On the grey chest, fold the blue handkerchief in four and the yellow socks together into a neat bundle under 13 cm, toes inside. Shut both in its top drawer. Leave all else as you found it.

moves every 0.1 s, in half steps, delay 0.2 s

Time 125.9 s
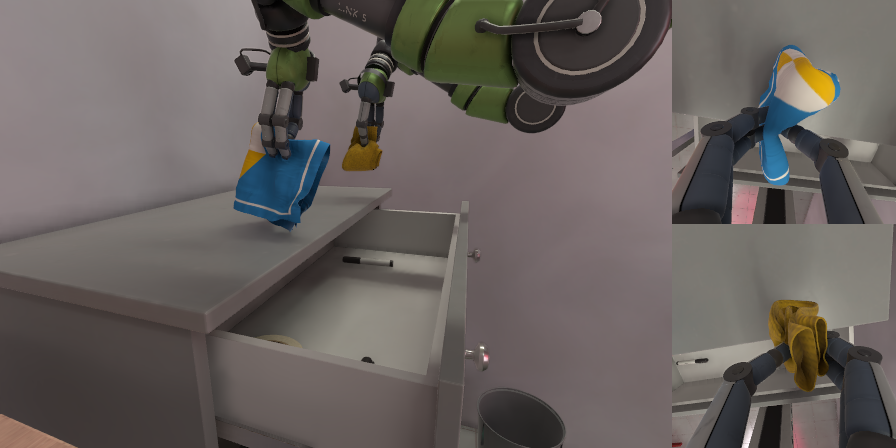C514 R514502456484599506544502590006t500504643i512528646m488527646e598487431 L477504389487599505528499596000t500499643i512484646m488480646e550481331

hold
hold
hold
hold
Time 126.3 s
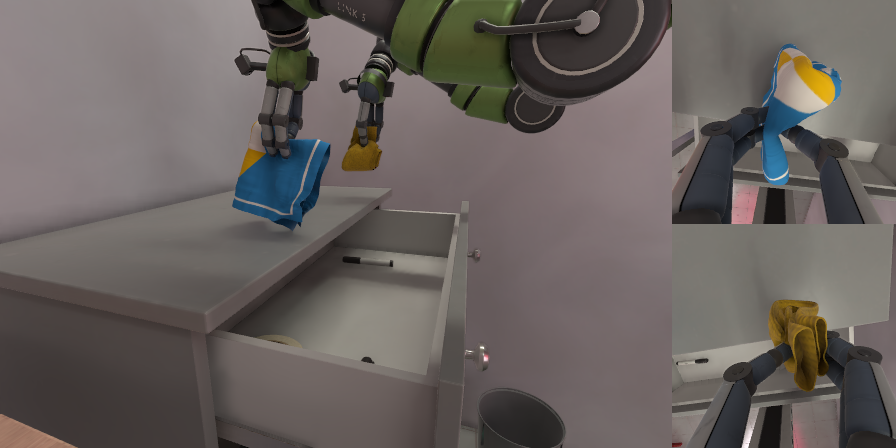C514 R514502456484599506544502590006t500504643i512528646m488527646e598487431 L477504389487599505528499596000t500499643i512484646m488480646e550481332

hold
hold
hold
hold
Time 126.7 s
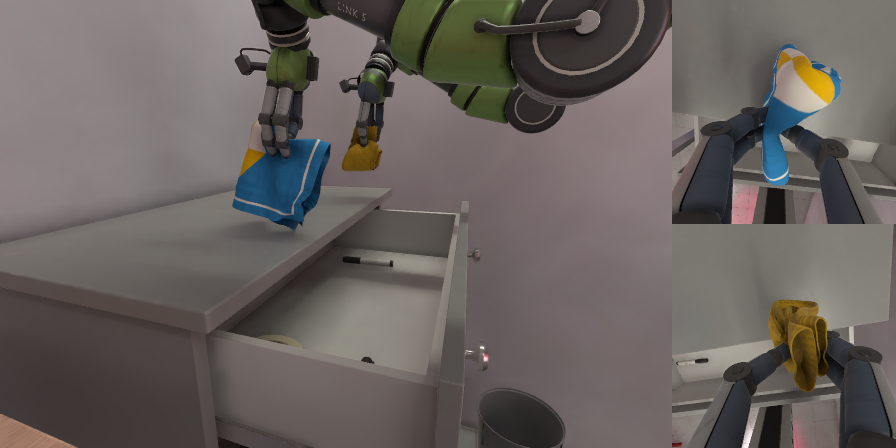C514 R514502456484599506544502590006t500504643i512528646m488527646e598487431 L477504389487599505528499596000t500499643i512484646m488480646e550481332

hold
hold
hold
hold
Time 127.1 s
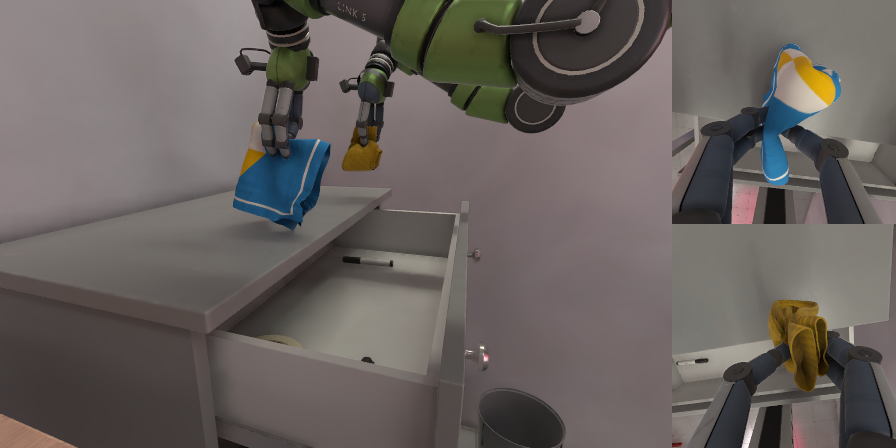C514 R514502456484599506544502590006t500504643i512528646m488527646e598487431 L477504389487599505528499596000t500499643i512484646m488480646e550481332

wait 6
R517500502502500504500 L519498490501500502500
R535500506504500507500 L541498483500502504500
R562502510505500513500 L570500470502502508500
R581502512507500517500 L593498462503504510500
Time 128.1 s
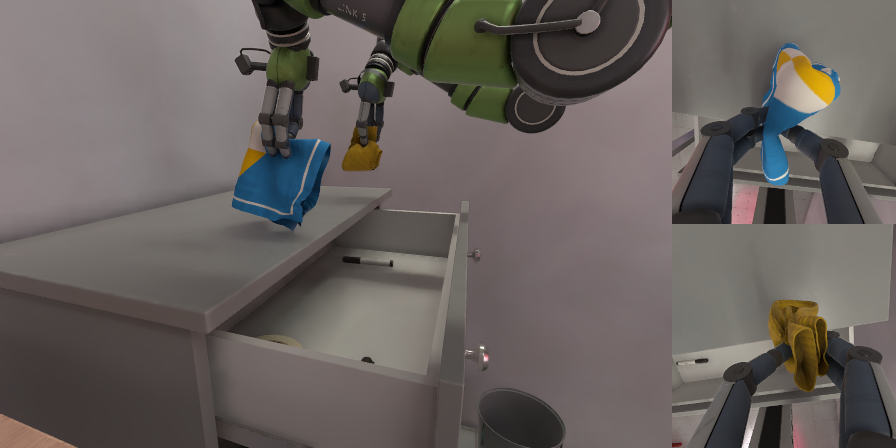C514 R514502456484598506544502590006t500504643i512528646m488527646e599487431 L477504389487599505528499596000t500499643i512484646m488480646e551481331

R593502517509500520500 L607498455504504512500
R597504517509500520500 L612500454504506512500
R593514514508500519500 L605510456
R586528509507500512500 L597524460500504504500
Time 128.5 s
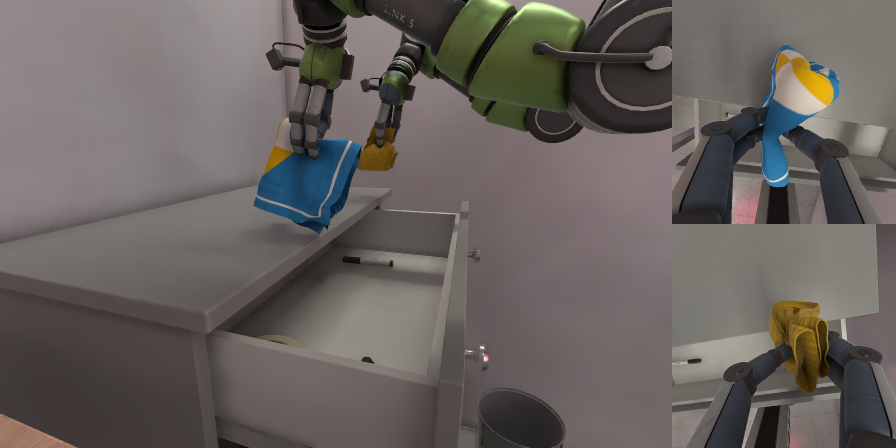C514 R526503458475596509543502590006t500504643i512528646m488527646e610492427 L490503384482598507529499596000t500499643i512484646m488480646e563489326

R575550501505500502500 L580548467499502498500
R564570493504500491500 L565570473496502493500
R556590486502502483500 L550590478495502487500
R548600484500502479500 L541600483494502485500
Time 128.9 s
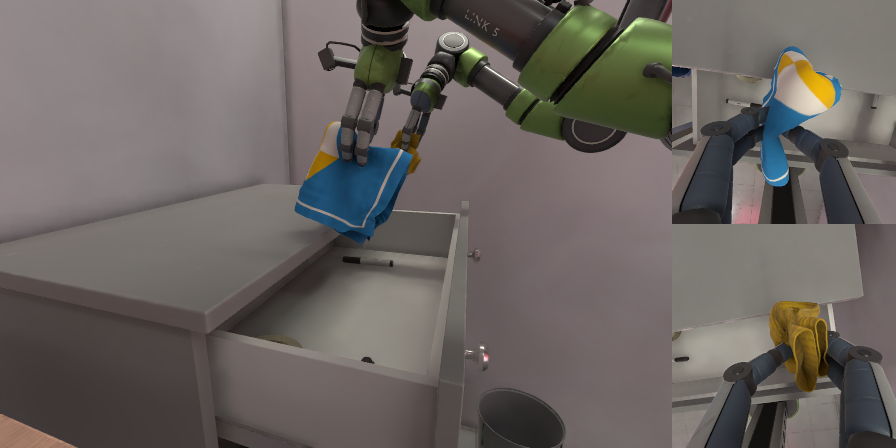C514 R540507461467593513543503590006t500504643i512528646m488527646e624497420 L507507377478597508532499595000t500499643i512484646m488480646e579495318

R537608485497500477500 L530608489493500483500
R526612489491500475500 L520612491493500483500
R512616493488500473500 L511616494493500483500
R505616497483500473500 L504618498494500485500
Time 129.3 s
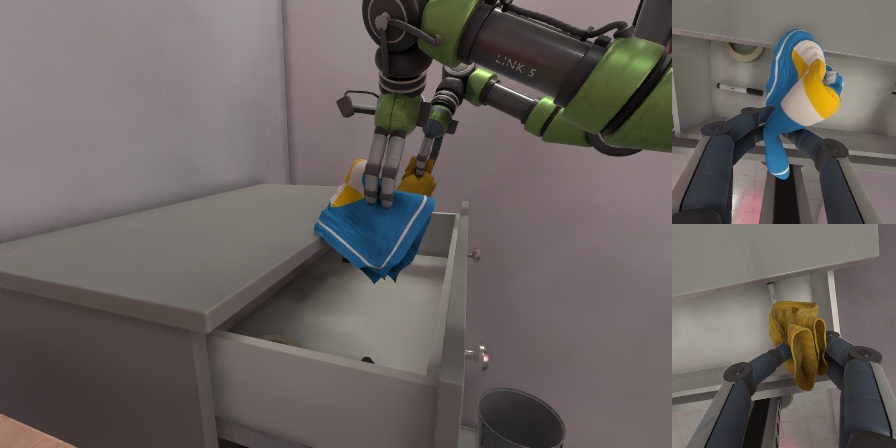C514 R549523459477596514544498590006t500504643i512528646m488527646e631498414 L514523374486599505532499595000t500499643i512484646m488480646e587497313

R499616498484500474500 L504618503493500486500
R499616494486500478500 L505616509492500489500
R495610487493502483500 L510610519486500496500
R495600478502502487500 L514602531483500502500
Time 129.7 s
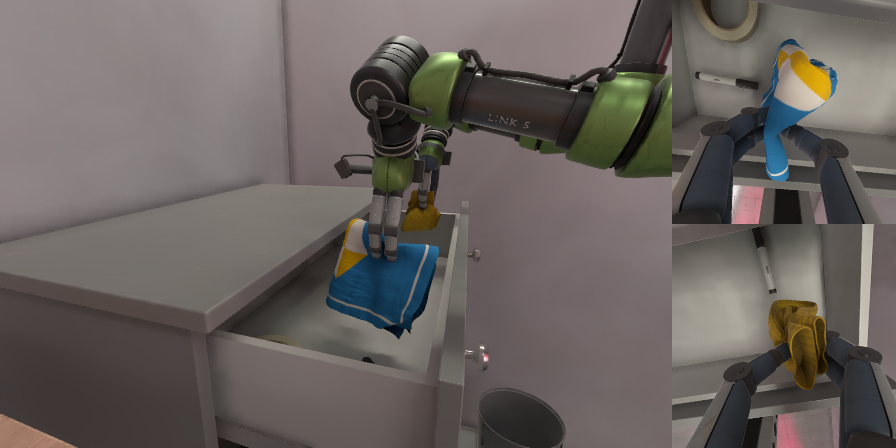C514 R550543458493600505543499590006t500504643i512528646m488527646e629498416 L516543374496600501532500595000t500499643i512484646m488480646e587497313

R491584471509500491500 L520592542477500508500
R490572464512500493500 L522580550473500510500
R488560461515500494500 L525570555470500511500
R487554459516500496500 L524564558469500514500
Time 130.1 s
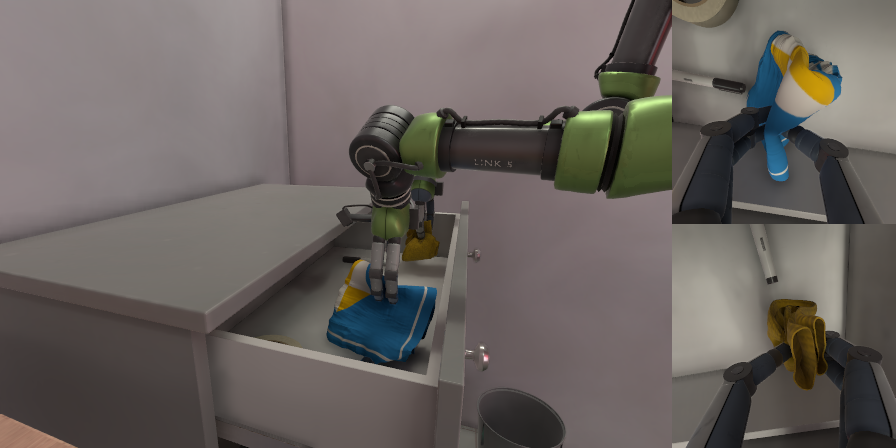C514 R549561455502600504544496590006t500504643i512528646m488527646e626497418 L517561378497600492532509594000t500499643i512484646m488480646e584497316

R487546462516500496500 L524556558473500512500
R488540465512500496500 L523546551478500509500
R491530471 L520534542
R493520479504500500500 L514522531495500503500
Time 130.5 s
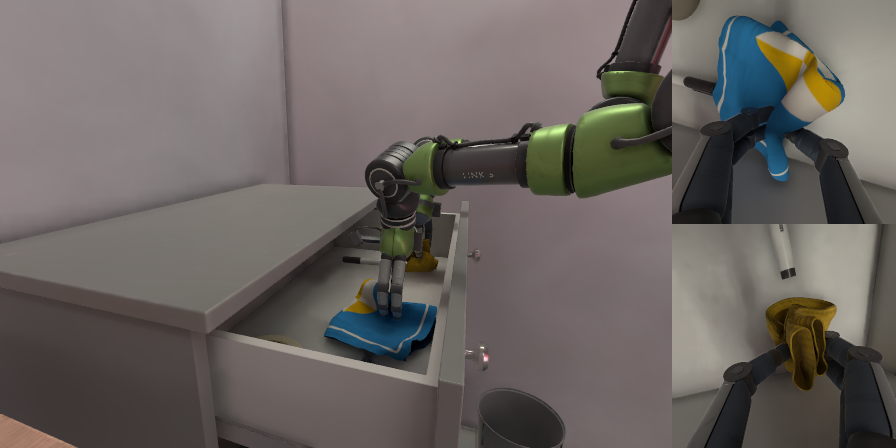C514 R547571449505599513543486589006t500504643i512528646m488527646e626497416 L521573387490596474531528591000t500499643i512484646m488480646e580494326

R497510486
L504504507
hold
hold
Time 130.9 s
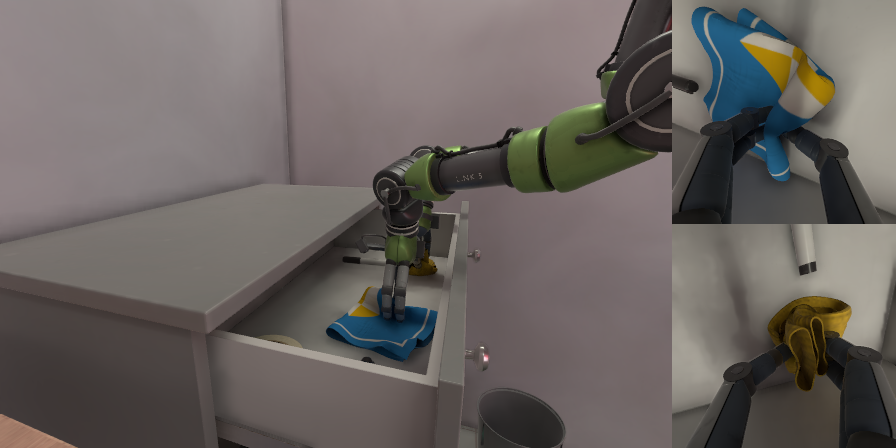C514 R546575445506598516543483589006t500504643i512528646m488527646e626497415 L523578393488594468530534589000t500499643i512484646m488480646e577492332

hold
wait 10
Rt500493501i500499500m500498500 Lt500503500i500502499m500501499
Rt500477503i500501500m500501500 Lt500516502i500497500m500499500
Rt500472503i500503501m500503501 Lt500524503i500494501m500497501
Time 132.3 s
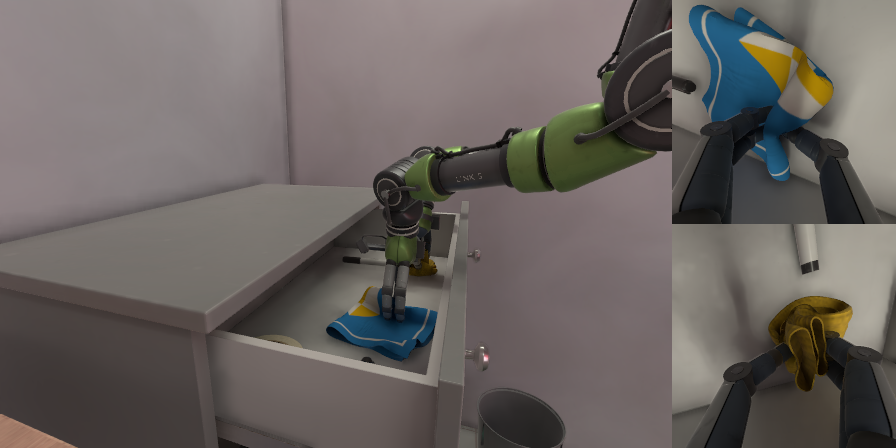C514 R546575445506598516543483589006t500504643i512528646m488527646e626497415 L523578394488594468530534589000t500499643i512484646m488480646e577492332

Rt500471501m500504501 Lt500522502i500493501
Rt500481500i500503501 Lt500515501m500497501
Ri500502500 Lt500513501
Rt500496500i500502500 Lt500512502
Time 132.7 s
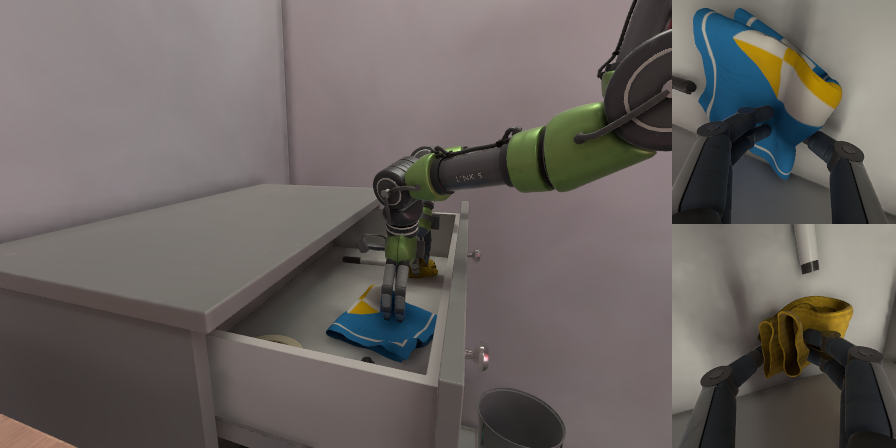C514 R546575445506598516543483589034t500478646i512529647m488529646e626497415 L523578394488594468530534589018t500514644i512480646m488479646e577492332

L504502498t500512503
R498496492 L504494500502500499500t500512503
R494492485 L505484502504500500500t500513503
R490486473 L506466506508500498500t500512503
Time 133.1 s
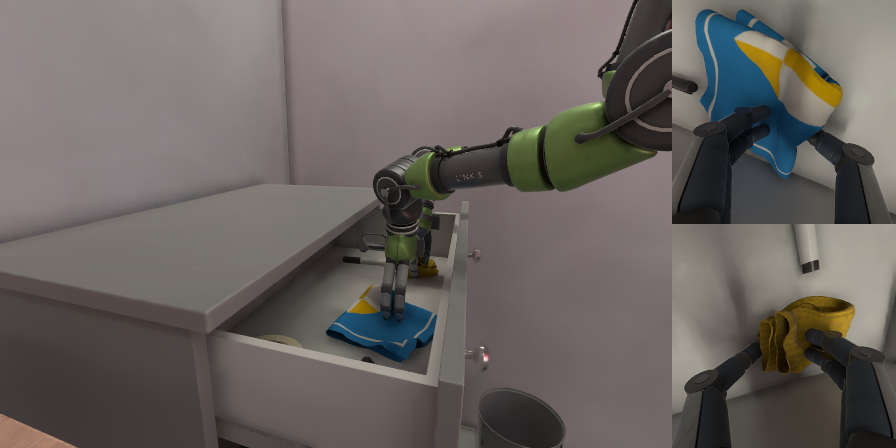C514 R546575445506598516543483589045t500468645i512531647m488530647e626497415 L523577394488594468530534589026t500520643i512477647m488477646e577492332

R488480464498500501500i500499500 L506448508512500498500
R486472457496500500500 L507428505519500497500t500497500
R486462457492500502500 L511414499525500496500t500492499
R489444463489500506500 L510402493529502496500
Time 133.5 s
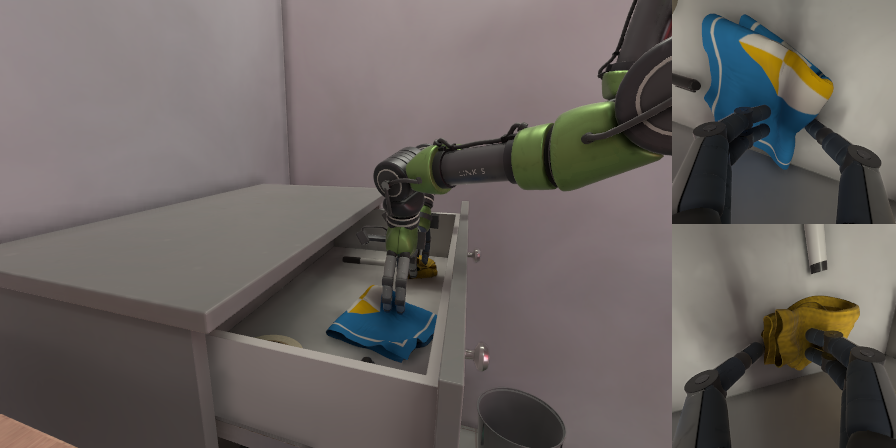C514 R544574441506598516543483589046t500468645i512532647m488531647e626498414 L524573395489595472531530590038t500533647i512477647m488477646e579493330

R492428472488500511500 L512392489535502497500t500495499
R498410483487500514500 L513388486535500502500
R502398495488500515500 L515386485531496506500
R509392500491500518500 L518388483524492515500
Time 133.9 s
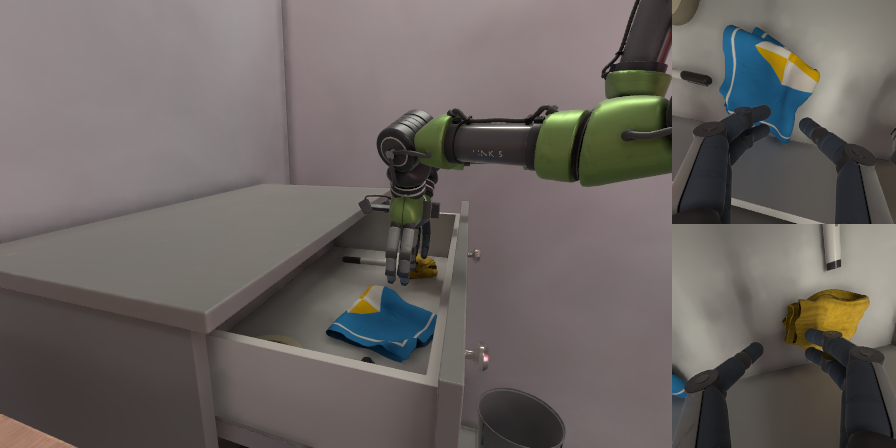C514 R542565435503599511544489589045t500468645i512531647m488531647e628498413 L525558395491599488532514594031t500525646i512477647m488477646e584496322

R514388504497500520500 L521394480516488521500
R522390507503504523500 L520412483510486524500
R527394508509506525500 L517430484506488520500
R527412508512508523500 L511458490505492513500
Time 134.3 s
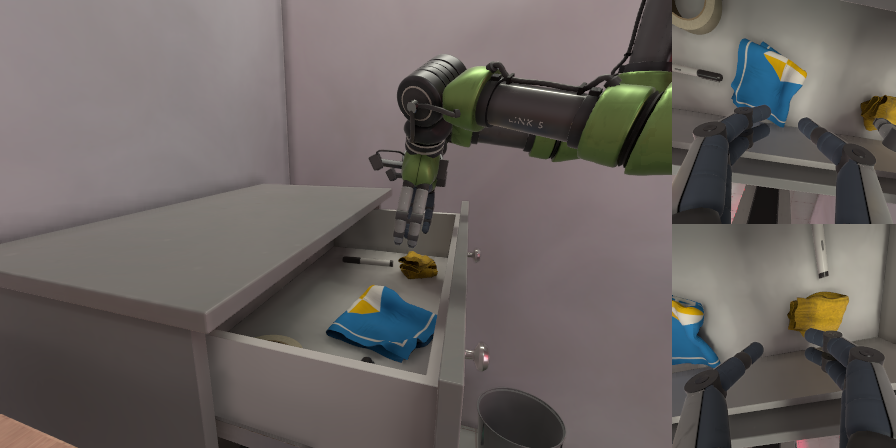C514 R542548434493600506544498590045t500468645i512531647m488531647e633498411 L528539393484599503528501596030t500525646i512477647m488477646e592498313

R522432507512506519500
R514458504 L501494497501498502500
L499498498
hold
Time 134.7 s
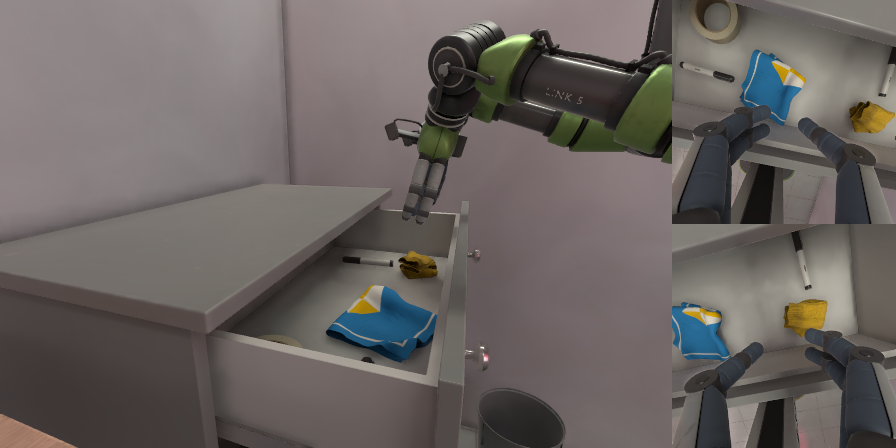C514 R546532436480597512548499588045t500468645i512531647m488531647e641498408 L530530391474597505522500597030t500525646i512477647m488477646e596498309

hold
hold
hold
hold
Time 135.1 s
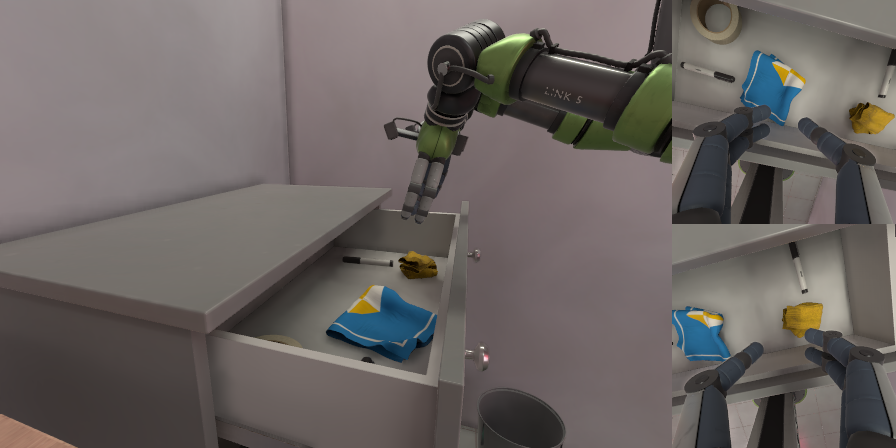C514 R547530437478597513548499588045t500468645i512531647m488531647e642498407 L529530391475597505522501598030t500525646i512477647m488477646e596498309

hold
R502500499
L502500499
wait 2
R510488511501500502500 L513500477500498504500t500495500i500505500m500505500
R519478524502500504500 L526502455503496510500
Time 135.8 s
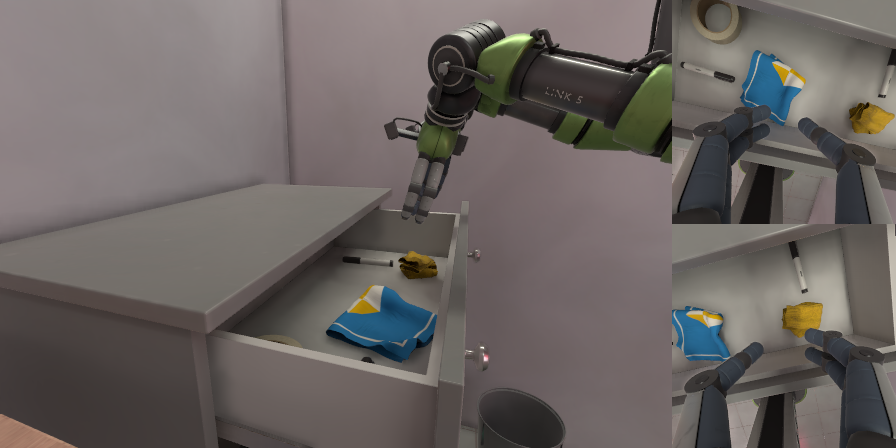C514 R547530436478597513548499588045t500468645i512531647m488531647e642498407 L530530391475597505522501598030t500525646i512477647m488477646e596498309

R533462541504500507500 L544504425504494516500t500495500i500505500
R544450554504500507500 L557506402504494520500t500495500i500505500m500505500
R550442564506500508500 L566508386505492522500t500495500i500505500m500505500
R549442567506500508500 L567510383506492524500t500495500i500505500m500505500
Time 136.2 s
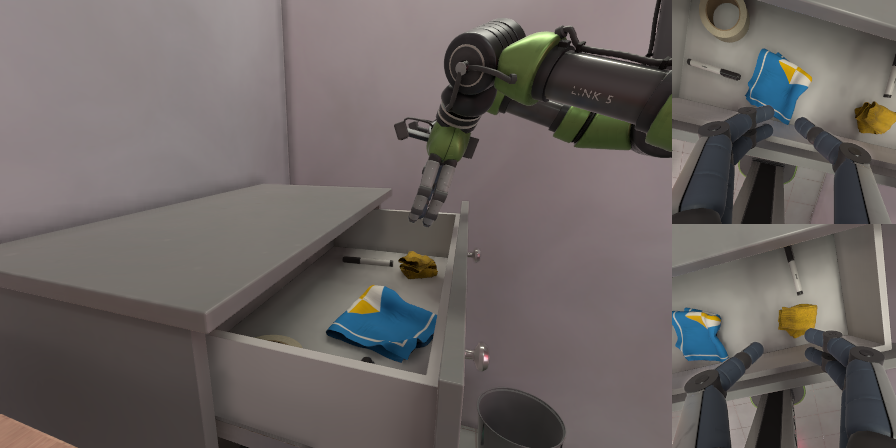C514 R549527440476596514548499588045t500468645i512531647m488531647e642498406 L533530385470595506520500598022t500520646i512482647m488481646e602498302

R543450559506500506500 L560522396505492522500t500495500i500505500m500505500
R533462546503500505500 L550538415503494519500t500495500i500505500m500505500
R519476528 L537562442501496515500t500495500i500505500m500505500
L525580466501498511500t500495500i500505500m500505500
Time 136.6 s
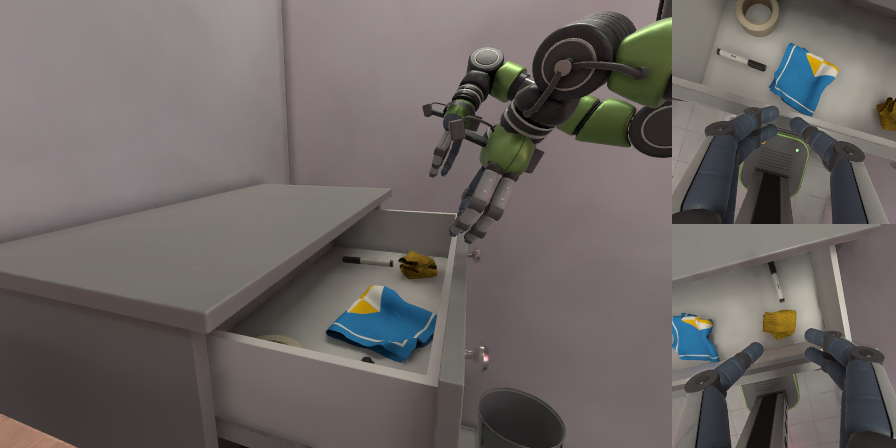C514 R557518451472594516548499588045t500468645i512531647m488531647e641498406 L543532367458590507516500599011t500514646i512487647m488487647e620493281

L510586485501498506500t500495500i500505500m500505500
L496578497501498506500t500495500i500505500m500505500
L481560508501500506500t500496499i500504499m500503499
L463540515501500506500t500486493i500511495m500511495
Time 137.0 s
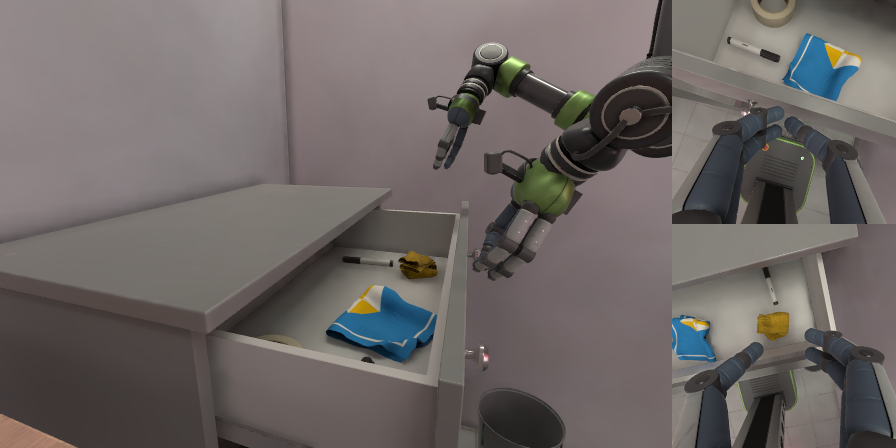C514 R559515454470594517548500588045t500468645i512531647m488531647e640498406 L548544359451587507514500599000t500509646i512492647m488492647e627487271

L442522524501500511500t500477486i500519490m500519490
L424512531501500515500t500475484i500521489m500521489
L407506538503500519500t500483490i500515493m500514493
L395502542503500523500t500491495i500509496m500508496
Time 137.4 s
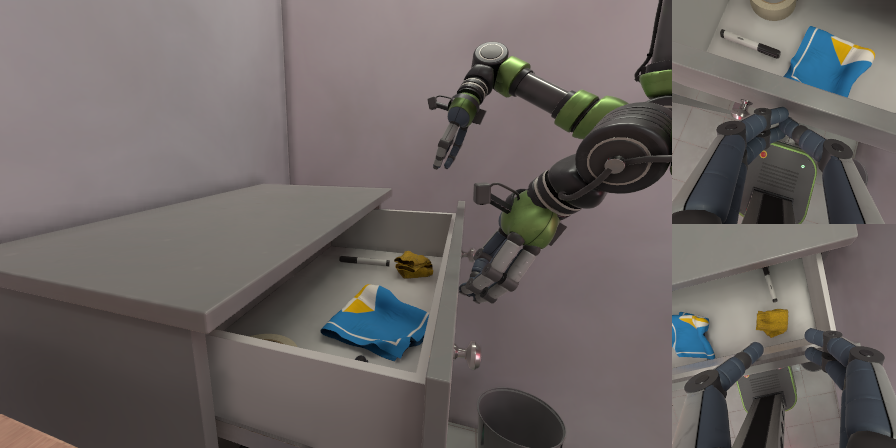C514 R559515454470594517548499588045t500468645i512531647m488531647e640498406 L543552361448585507513500599000t500502643i512497645m488497645e625489275

L389500543504500525500t500497499i500504499m500503499
L389500543503500528500t500503501i500499501m500498501
L391498542503500528500i500499501m500498501
L393498541503500528500t500502500i500499500
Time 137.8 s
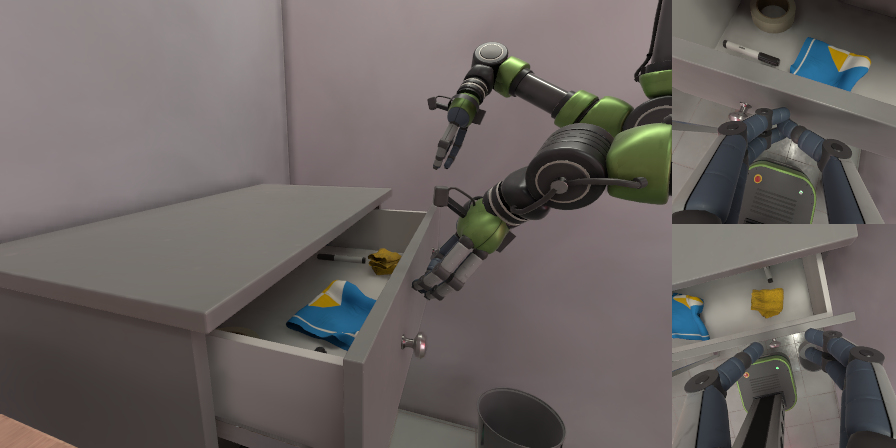C514 R559515454470594517548499588045t500468645i512531647m488531647e640498406 L527553367438578508513500599000t500502643i512497645m488498645e619494286

L398498538504500525500m500499500
L406498536505500522500
R502500499 L425500529504500516500
L441500522
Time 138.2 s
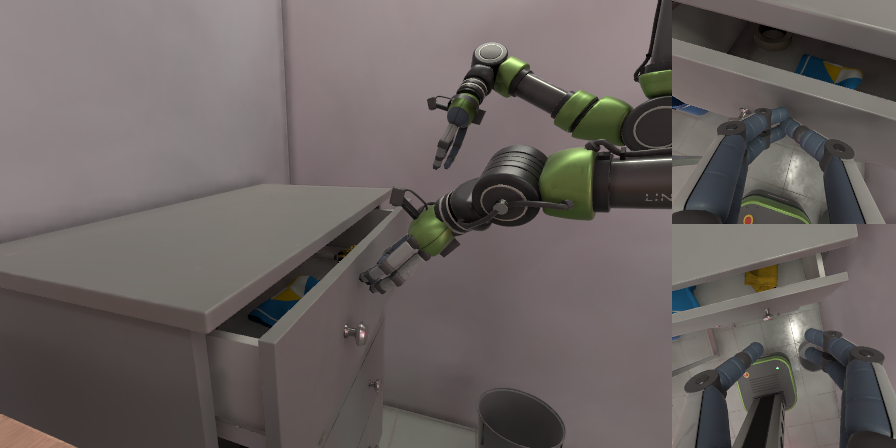C514 R559515454471594517548499588045t500468645i512531647m488531647e640498406 L508553374427567510513500599000t500504644i512496646m488496646e610497296

L457500516500500504500
L466498513
L473498510
L480500506
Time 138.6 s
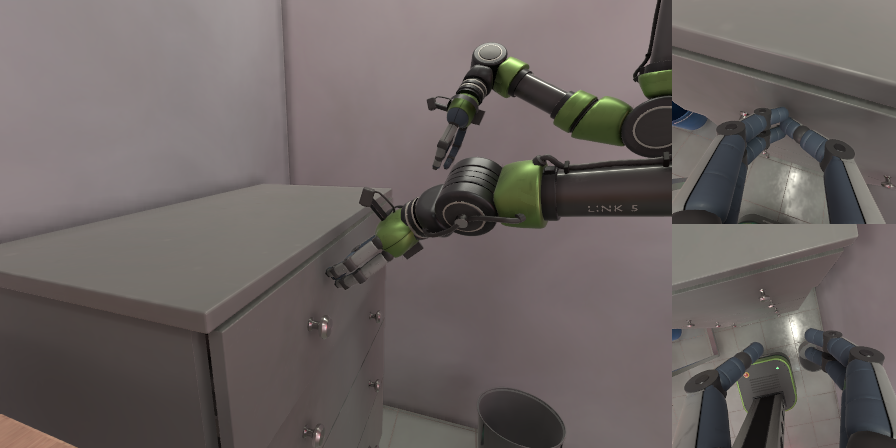C514 R559515455471594517548499588045t500468645i512531647m488531647e640498406 L497553379422562511513500599000t500504644i512496646m488496646e603498302

hold
hold
L495498503
hold
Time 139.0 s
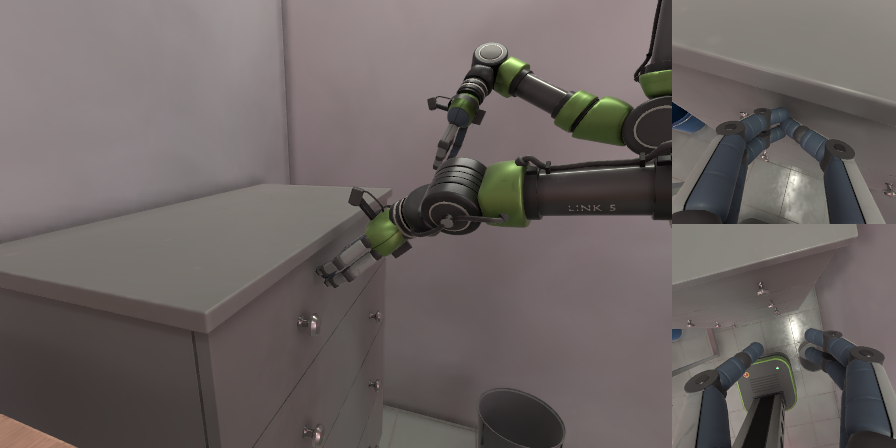C514 R559515454470594517548499588045t500468645i512531647m488531647e640498406 L493553380422561510513500599000t500504644i512496645m488496646e600498305

hold
hold
hold
hold
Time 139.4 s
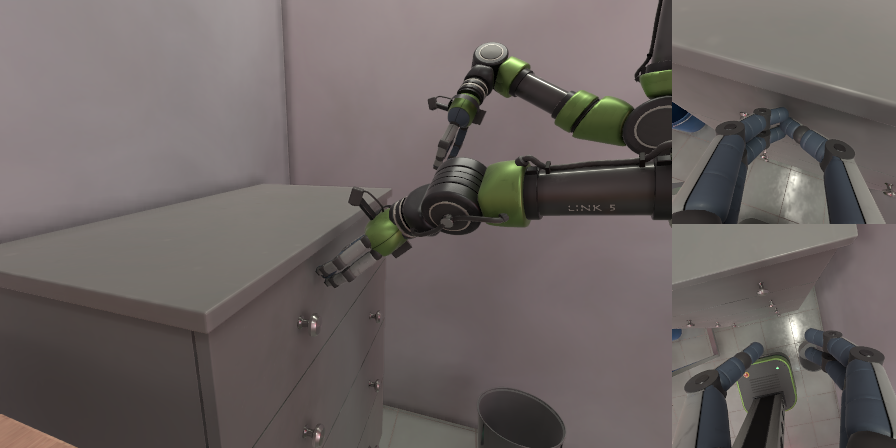C514 R559515454470594517548499588045t500468645i512531647m488531647e640498406 L493553380422562510513500599000t500504644i512496645m488496646e600498305

R498500501
hold
hold
hold
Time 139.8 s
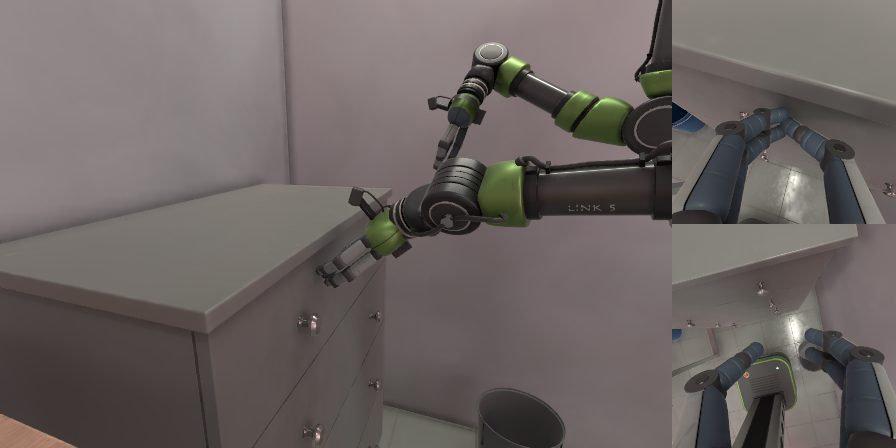C514 R559515454470594517548499588045t500468645i512531647m488531647e640498406 L493553380422562510513500599000t500504644i512496645m488496646e600498305

L505496497
L519492492t500506501i500494502m500494501
L537486485499502498500t500518502i500483502m500483502
L558478476500502496500t500524502i500480501m500477501
L569466468500502491500t500520501i500480500m500480500
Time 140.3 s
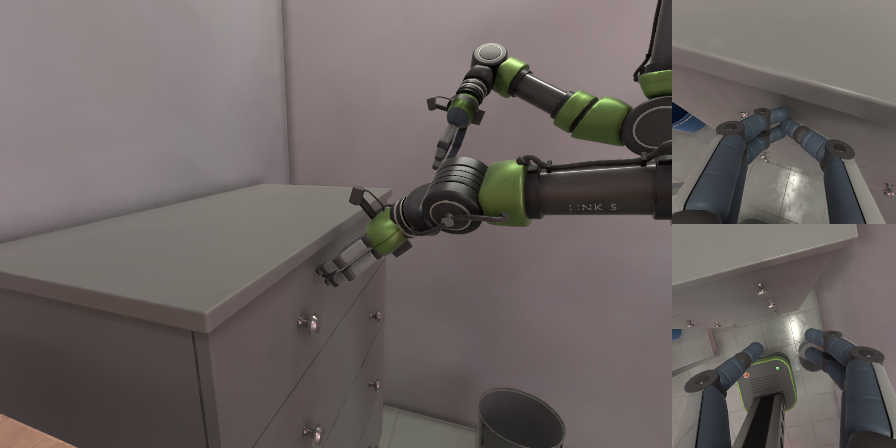C514 R559515455471594517548499588045t500468645i512531647m488531647e640498406 L494553380422561510513500599000t500505644i512495646m488495646e601498304

L575454462499504485500
L576446460496506480500i500493500
L573442459496506475500t500501500i500498500m500499500
L562448463494506476500
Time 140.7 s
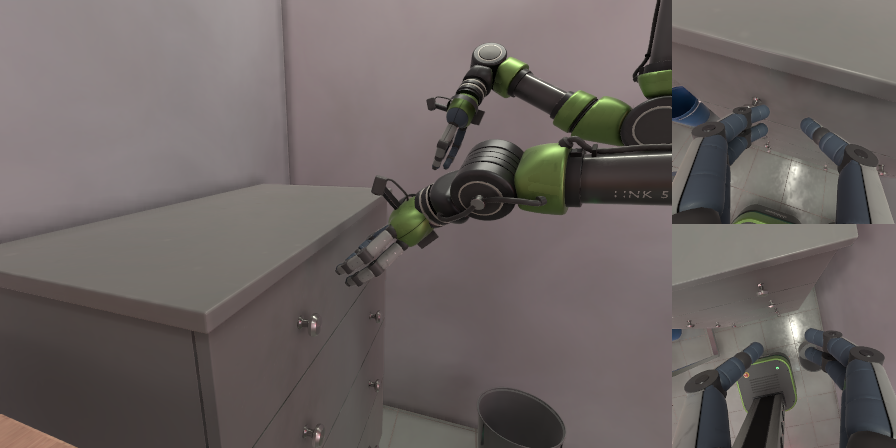C514 R559515455471594517548499588045t500468645i512531647m488531647e640498406 L504548375425565511515500599038t500528646i512474647m488473647e609497297

L549458469496504480500
L531474481
hold
L507494496
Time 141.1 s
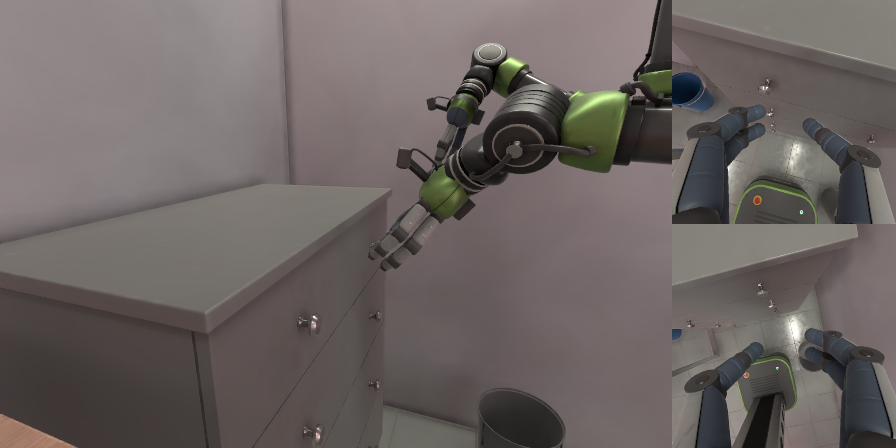C514 R559515455471594517548499588045t500468645i512531647m488531647e640498406 L515540369435575512518500598040t500529646i512472647m488472647e616496292

hold
hold
hold
hold
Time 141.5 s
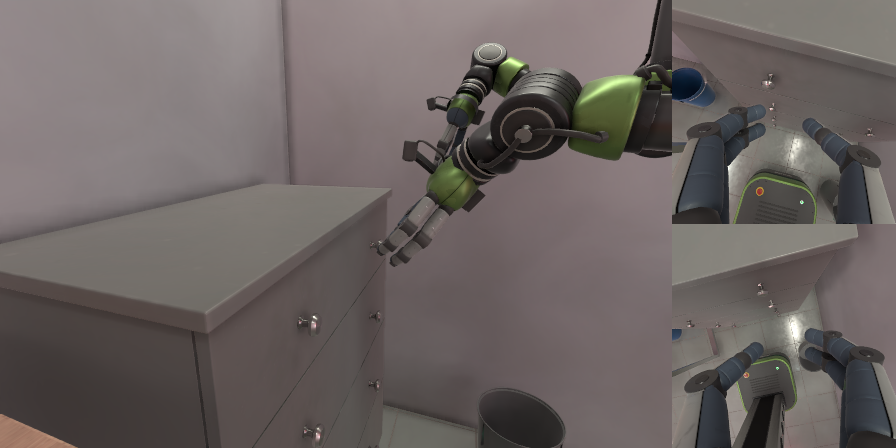C514 R559515455471594517548499588045t500468645i512531647m488531647e640498406 L517538368437576512518500598040t500529646i512472647m488472647e618495291

hold
hold
hold
hold
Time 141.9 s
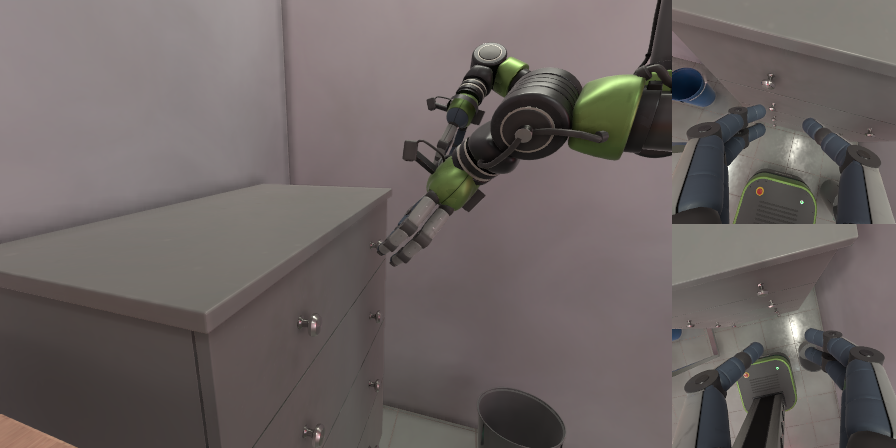C514 R559515455471594517548499588045t500468645i512531647m488531647e640498406 L517538368437576512518500598040t500529646i512472647m488472647e618495291

hold
hold
hold
hold
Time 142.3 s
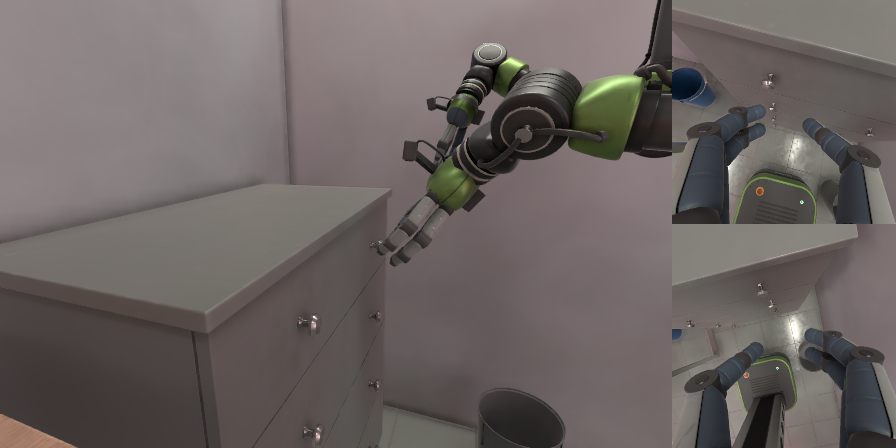C514 R559515455471594517548499588045t500468645i512531647m488531647e640498406 L517538368437576512518500598040t500529646i512472647m488472647e618495291

done
